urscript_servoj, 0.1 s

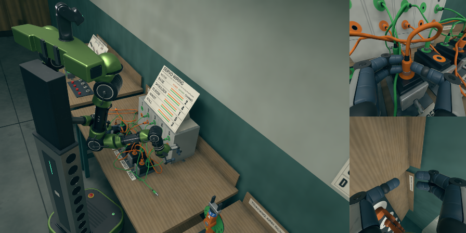R joints 58 -18 131 -2 -96 -29, 317 -532 235, 66 -50 -57, 57 -17 81, 30, tips 0 -24 129, 12 22 130, -12 23 130. L joints -11 -20 84 86 -77 -21, 363 -32 98, 63 -76 -16, -77 -63 -7, 11, tips 0 12 126, 12 -16 130, -12 -15 130. Torso joints 763. Base. Camera -678 -1086 1359, 69 42 -59, 59 -80 11
servoj([1.0150, -0.3126, 2.2947, -0.0262, -1.6720, -0.5129]) # right
rq_move(195) # right
set_thumb([0.000, -0.024, 0.129]) # right
set_index([0.012, 0.022, 0.130]) # right
set_middle([-0.012, 0.023, 0.130]) # right
servoj([-0.1903, -0.3449, 1.4690, 1.4944, -1.3424, -0.3729]) # left
rq_move(233) # left
set_thumb([0.000, 0.012, 0.126]) # left
set_index([0.012, -0.016, 0.130]) # left
set_middle([-0.012, -0.015, 0.130]) # left
set_torso([0.763])
set_base([0.000, 0.000, 0.0000])

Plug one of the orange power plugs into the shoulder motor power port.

servoj([1.0120, -0.3109, 2.2957, -0.0278, -1.6751, -0.5105]) # right
set_index([0.012, 0.023, 0.130]) # right
servoj([-0.1887, -0.3416, 1.4559, 1.4936, -1.3428, -0.3738]) # left
rq_move(255) # left
set_thumb([0.000, -0.004, 0.115]) # left
set_index([0.012, 0.001, 0.121]) # left
set_middle([-0.012, 0.002, 0.120]) # left
set_base([0.000, 0.000, -0.0001])
